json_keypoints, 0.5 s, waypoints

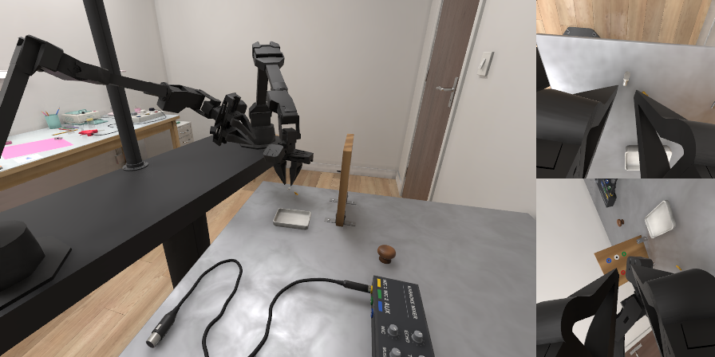R 308 21 998, 89 -1 -46, -46 4 -89, 16. L 361 136 834, 0 -2 -100, 100 0 0, 21. Camera 683 -535 1188, -46 78 -42, 87 50 -3
{"right": {"points": [201.6, 22.0, 1053.3, 316.6, 20.5, 1014.6, 300.0, 21.9, 982.2]}, "left": {"points": [360.3, 137.8, 954.1, 381.1, 136.0, 834.2, 340.5, 136.0, 834.1]}}

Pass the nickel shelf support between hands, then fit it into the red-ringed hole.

{"right": {"points": [201.6, 22.0, 1053.3, 316.7, 20.5, 1014.7, 299.9, 21.8, 982.1]}, "left": {"points": [361.2, 135.6, 932.2, 381.3, 134.9, 812.2, 340.7, 134.5, 812.3]}}
